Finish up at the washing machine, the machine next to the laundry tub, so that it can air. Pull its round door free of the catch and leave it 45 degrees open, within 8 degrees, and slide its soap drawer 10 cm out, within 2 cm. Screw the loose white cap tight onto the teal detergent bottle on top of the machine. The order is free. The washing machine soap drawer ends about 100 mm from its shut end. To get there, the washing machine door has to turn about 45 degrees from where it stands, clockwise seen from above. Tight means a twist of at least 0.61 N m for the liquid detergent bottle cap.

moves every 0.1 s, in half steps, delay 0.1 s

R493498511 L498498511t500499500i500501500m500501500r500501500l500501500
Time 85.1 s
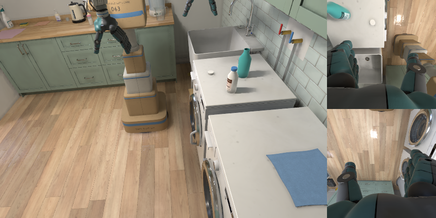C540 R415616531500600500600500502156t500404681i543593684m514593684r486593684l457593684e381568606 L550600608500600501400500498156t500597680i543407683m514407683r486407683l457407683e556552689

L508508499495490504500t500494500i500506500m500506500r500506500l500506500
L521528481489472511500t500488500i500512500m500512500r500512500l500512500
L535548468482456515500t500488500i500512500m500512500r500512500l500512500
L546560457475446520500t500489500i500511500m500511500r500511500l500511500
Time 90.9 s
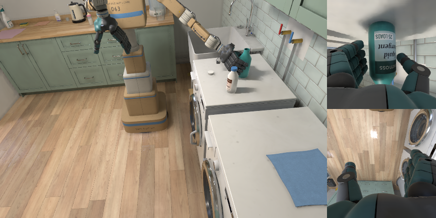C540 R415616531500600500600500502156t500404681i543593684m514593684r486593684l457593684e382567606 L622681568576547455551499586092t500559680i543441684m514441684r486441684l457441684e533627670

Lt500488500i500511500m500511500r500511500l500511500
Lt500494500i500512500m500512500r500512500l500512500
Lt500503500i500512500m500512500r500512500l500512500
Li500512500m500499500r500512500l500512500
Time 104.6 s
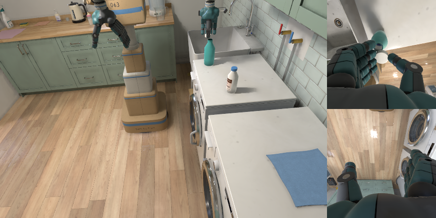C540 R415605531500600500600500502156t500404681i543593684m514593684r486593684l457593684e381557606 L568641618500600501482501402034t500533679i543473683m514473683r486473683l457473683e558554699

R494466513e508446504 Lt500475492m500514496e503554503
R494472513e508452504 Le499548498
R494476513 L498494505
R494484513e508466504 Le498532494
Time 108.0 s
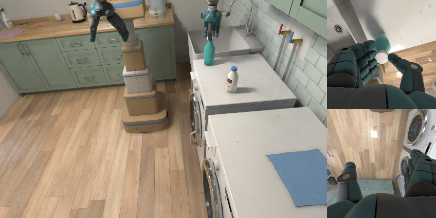C540 R416598531500600500600500502156t500404681i543593684m514593684r486593684l457593684e381550606 L572648620500600500473499404034t500533679i543473683m514474683r486473683l457473683e558564702

L500506506
hold
hold
hold
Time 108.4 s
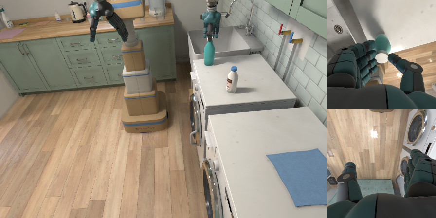C540 R415598531500600500600500502156t500404681i543593684m514593684r486593684l457593684e381550606 L573650620500600500473500404033t500533679i543474683m514474683r486473683l457474683e558566702

hold
hold
hold
hold
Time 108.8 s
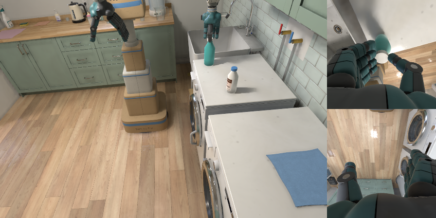C540 R416598531500600500600500502156t500404681i543593684m514593684r486593684l457593684e381550606 L573650620500600499473499404033t500533679i543474683m514474683r486473683l457474683e558565702

hold
L500502504
L498506505
L497504503
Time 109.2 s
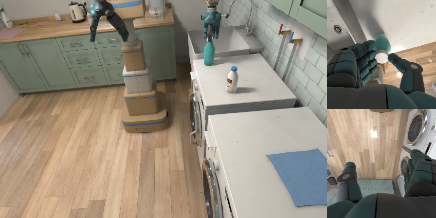C540 R415598531500600500600500502156t500404681i543593684m514593684r486593684l457593684e381550606 L573651620500600500473500404034t500533679i543474683m514474683r486474683l457474683e558567702

L497502503
hold
hold
L497502503498526501500
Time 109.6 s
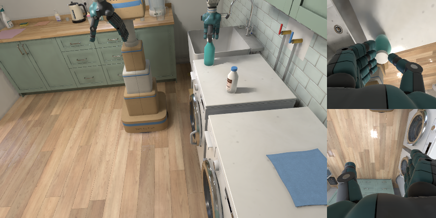C540 R415598531500600500600500502156t500404681i543593684m514593684r486593684l457593684e381550606 L573651620500600500473500404034t500533680i543474683m514474683r486474683l457474683e557568701

L495502504498556501500
L496502506498580501500
L496502506498596501500
L498502505498604501500
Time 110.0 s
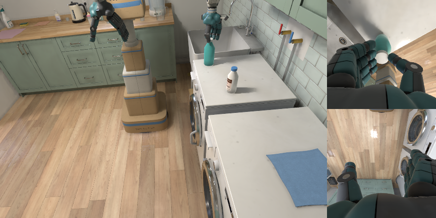C540 R415598531500600500600500502156t500404681i543593684m514593684r486593684l457593684e381550606 L573651620500600500440500420034t500533680i543474683m514474683r486474683l457474683e557568701

L498502505498604501500
L498502505498604501500
L498502505498606501500
L498502505498604501500
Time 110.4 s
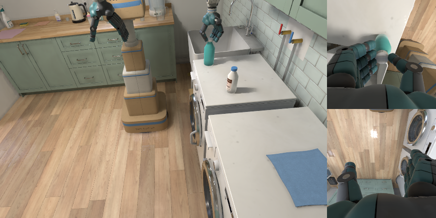C540 R415598531500600500600500502156t500404681i543593684m514593684r486593684l457593684e381550606 L572651620500600500400500495034t500533680i543474683m514474683r486474683l457474683e557568701

L498502507500604500500
L498502507500606500500
L498502505498606501500
L498502505499604503500
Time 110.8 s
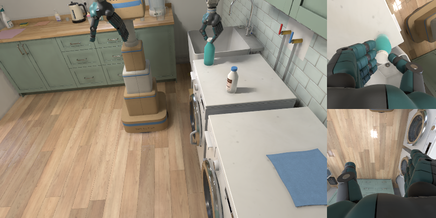C540 R415598531500600500600500502156t500404681i543593684m514593684r486593684l457593684e381550606 L572651620501600500420501561034t500533680i543474683m514474683r486474683l457474683e557568701

L498502505501604502500
L498502505500604500500
L498502505500604500500
L498502505500604500500
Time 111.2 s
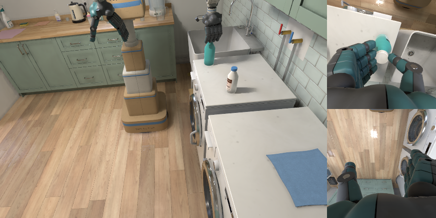C540 R415598531500600500600500502156t500404681i543593684m514593684r486593684l457593684e382550606 L572651620500600499487501599034t500533680i543474683m514474683r486474683l457474683e557568702

L498502505501604502500
L498502505502604499500
L498502505500604500500
L496504506500604500500
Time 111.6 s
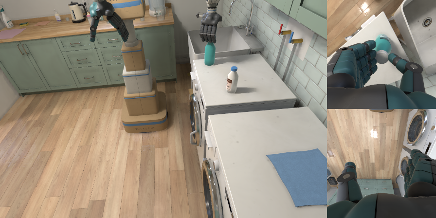C540 R415598531500600500600500502156t500404681i543593684m514593684r486593684l457593684e381550606 L572651620500600499561500579034t500533680i543474683m514474683r486474683l457474683e557567702

L496504506502602499500
L496502506502588499500
L498502505500566500500
L498504505500536500500
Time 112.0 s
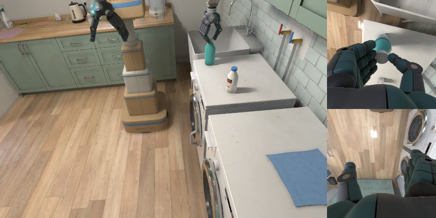C540 R415598532500600500600500502156t500404681i543593684m514593684r486593684l457593684e381550606 L572651620500600499599500517034t500533680i543474683m514474683r486474683l457474683e557567702

L496502506500512500500
L496502506
hold
R493502509 L496502506502500499500t500481495i500509498m500511496r500510497l500509498
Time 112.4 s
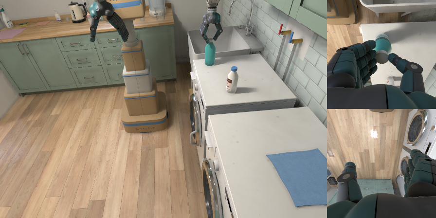C540 R415598531500600500600500502156t500404681i543593684m514593684r486593684l457593684e381550606 L573651620500600499600500501034t500533680i543474683m514474683r486474683l457474683e558567702

R484522504499502498500 L495500504t500494499i500503499m500504499r500503499l500503499
R476548498500504496500 L493498505t500501500i500499500m500499500r500499500l500499500
R466574494502506493500 L493496505t500501500i500498500m500498500r500498500l500498500
R461586493501508491500 L493496505t500501500i500498500m500498500r500498500l500498500
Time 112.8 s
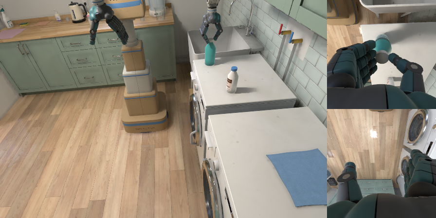C540 R413604530501600500600499501156t500404681i543593684m514593684r486593684l457593684e380553606 L572651620500600500600500501036t500535680i543474683m514474683r486473683l457474683e557568702

R458592497499508492500 Lt500501500i500497500m500497500r500497500l500497500
R460586500498508494500 L495490504t500505500i500493500m500493500r500492500l500493500
R465568504499506496500 L496464506t500512500i500487500m500487500r500485500l500487500
R475548507499504496500 L496438506499502498500t500520499i500483500m500483500r500482500l500483500
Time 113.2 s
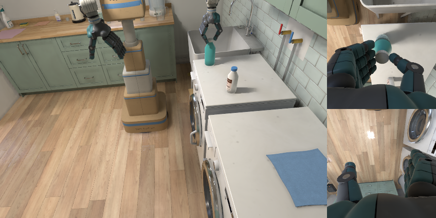C540 R406624527506600500600494494156t500404681i543593684m514593684r486593684l457593684e373566606 L572651620500600500600500501042t500537680i543470683m514470683r486470683l457470683e558567702

R484522508 L486430508501508487500t500525499i500481500m500481500r500481500l500481500
R491506510 L472440511503516475500t500522500i500481500m500481500r500481500l500481500
L460466519501518463500t500520500i500480500m500480500r500480500l500480500
L452492526496516456500t500515500i500484500m500484500r500484500l500484500
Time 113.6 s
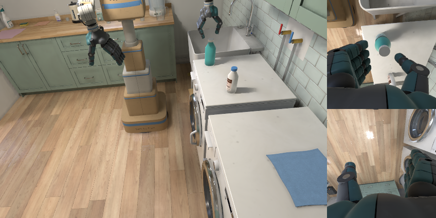C540 R403631526508600500599492493156t500404681i543593684m514593684r486593684l457593684e371571606 L568639621513599501599487493088t500560680i543446684m514446684r486446684l457446684e558545701

L450510532488506457500t500508500i500489500m500489500r500489500l500489500
L456520531475494462500
L466522528461480470500
L474522521452470480500
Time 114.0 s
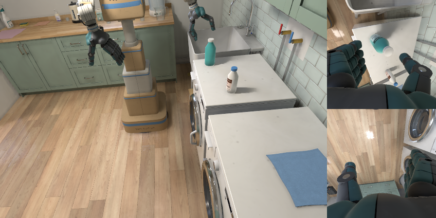C540 R403631526508600500599492493156t500404681i543593684m514593684r486593684l457593684e371571606 L559642626540591491591459493110t500570680i543434684m514434684r486434684l457434684e558549704

L480518514445464489500
L487514511442462494500
L494512513441460497500
L498512518442460498500
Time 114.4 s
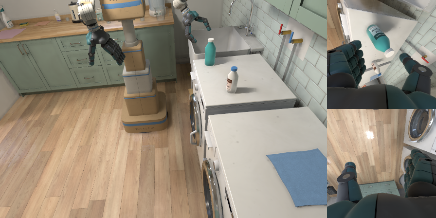C540 R403631527508600500599492493156t500404681i543593684m514593684r486593684l457593684e371570606 L555647628556576467581458540111t500570680i543433684m514433684r486433684l457433684e552577724

L501510521439462497500
L504508522441464497500
L500506523443470491500
L493504522446478488500
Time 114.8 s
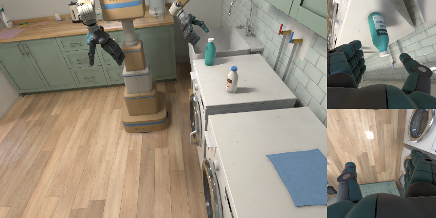C540 R403631527508600500599492493156t500404681i543593684m514593684r486593684l457593684e371570606 L555649631566561456566481572111t500570680i543433684m514433684r486433684l457433684e538595738

L485502516460488485500
L481500507475496484500
L486500503487500488500
hold
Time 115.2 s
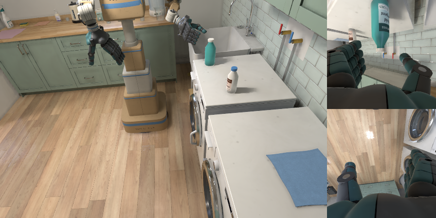C540 R402631527508600500599492493156t500404681i543593684m514593684r486593684l457593684e372570606 L553649634576538448556501583111t500570680i543433684m514433684r486433684l457433684e507615751

hold
hold
hold
hold
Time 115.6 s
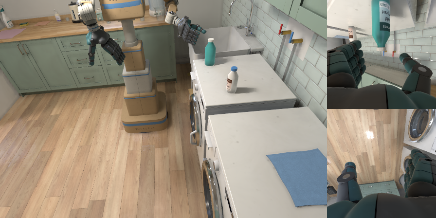C540 R403631527508600500599492493156t500404681i543593684m514593684r486593684l457593684e372570606 L553649634577537447556501583111t500570680i543433684m514433684r486433684l457433684e507615751

L496498500
L496500500
hold
L498498501
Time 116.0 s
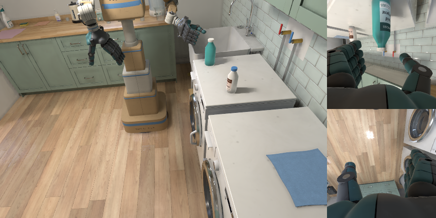C540 R403631527508600500599492493156t500404681i543593684m514593684r486593684l457593684e371570606 L553649634577537447556500583111t500570680i543433684m514433684r486433684l457433684e506616751

hold
hold
R496500508 L497498503
R496510506e505496496 L497510503e508516493
R496526506e505514496 L497526503e510532492
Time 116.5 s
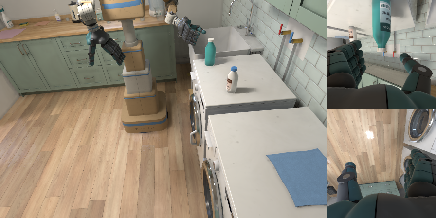C540 R403631527508600500599492493156t500404681i543593684m514593684r486593684l457593684e372571606 L553650634577537447557500582111t500570680i543433684m514433684r486433684l457433684e506617751

R495542508e503528497 L499540503e506544493
R496548508e504530499 L498548501e497548493
R496546508e506528498 L496546501e497548493
R496540508e504530499 L496540501e502546493
